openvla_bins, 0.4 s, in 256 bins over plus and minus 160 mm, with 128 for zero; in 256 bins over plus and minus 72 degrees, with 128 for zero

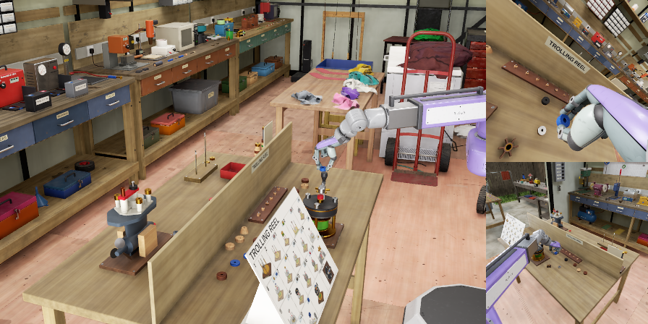R 307 19 2004, 1 93 37, -83 -20 52, 16, tips 15 33 121, 24 64 123, 6 64 122, -8 28 65, -17 31 57. Base. Camera 907, 0 -93 -36

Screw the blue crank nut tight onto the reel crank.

110 122 59 128 101 118 4 128 128 128 128 128 128 128 128 128 128 128 128 128 128 128 128 128 128
